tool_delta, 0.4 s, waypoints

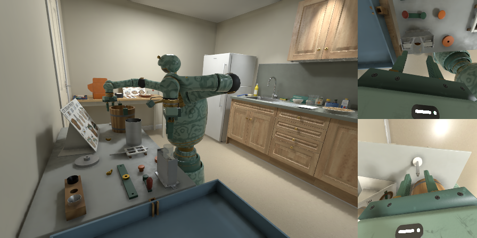R -590 331 1436, 0 100 1, 69 -1 73, 35. L -29 249 675, 0 100 -1, -19 1 98, 50. Base. Camera 1232, 1 26 97, 100 -5 0

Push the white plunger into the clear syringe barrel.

R501500530500500500500 L500500500 B500500500
